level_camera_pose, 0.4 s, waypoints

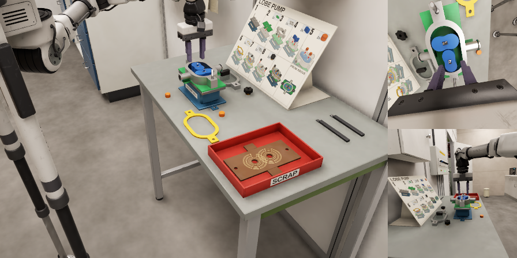R -8 486 1111, 0 100 0, -89 0 -45, 39. Camera 633, -2 58 81, 100 3 0
R498622528500600500411500455039

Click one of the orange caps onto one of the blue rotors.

R475632523499600500437500423036
